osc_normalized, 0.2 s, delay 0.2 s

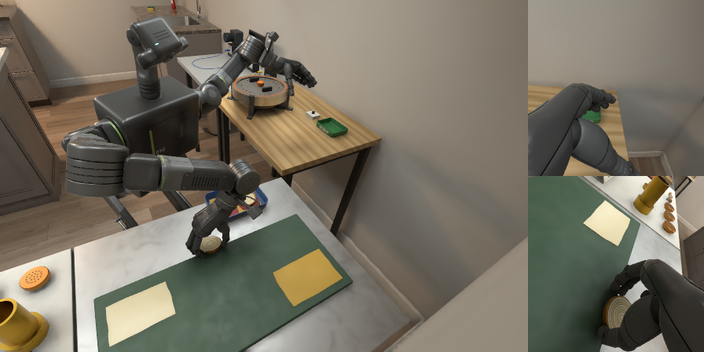R 473 -166 28, 8 -4 -100, -40 -92 1, 54, tips 15 12 124, 24 81 125, 6 81 125, -10 40 66, -21 39 60. L 374 413 280, 74 -7 -67, -19 -98 -11, 96, tips 15 12 123, 21 -106 124, 4 -106 125, -13 -107 122, -28 -104 102. Base. Camera 800 -429 643, -42 63 -65, 80 60 6

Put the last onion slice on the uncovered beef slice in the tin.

[-0.056, 0.032, 0.003, 0.000, 0.000, 0.000, -0.53, 0.000, 0.000, 0.000, 0.000, 0.000, 0.000, 0.000, 0.000, 0.000, 0.000, 0.000, 0.000, 0.000, 0.000, 0.000, 0.000, 0.000, 0.000, 0.000, 0.000, 0.000, -1.00, 0.000, 0.000, 0.000, 0.000, 0.000, 0.000, 0.000, 0.000, 0.000, 0.000, 0.000, 0.000, 0.000, 0.000, 0.000, 0.000, 0.000, 0.000]
